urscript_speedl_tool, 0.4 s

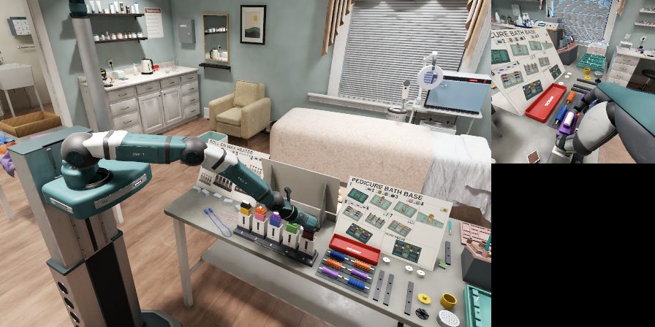R 276 788 940, 28 83 49, 85 2 -52, 25, tips 15 19 124, 15 74 125, 6 45 63. Base. Camera 958, 1 46 89, 100 -1 0

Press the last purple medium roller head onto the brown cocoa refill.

speedl(in_tool([-0.014, 0.001, 0.021, 0.00, 0.00, 0.00]), a=5)
rq_move(229)
set_thumb([0.000, 0.000, 0.000])
set_index([0.000, 0.000, 0.000])
set_middle([0.000, 0.000, 0.000])
set_base([0.000, 0.000, 0.000])
